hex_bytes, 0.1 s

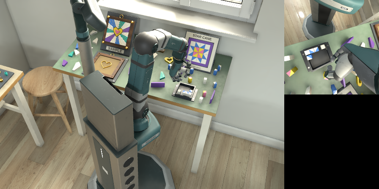R 223 1259 1219, 60 80 7, -79 60 -9, 7, tips 17 28 107, 18 57 108, 7 43 74. Base. Camera 2108, 0 75 66, 100 0 0

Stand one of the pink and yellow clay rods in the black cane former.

7608297E57FF73D6FCFB97F77CC7F68037E87F9800800800800800800
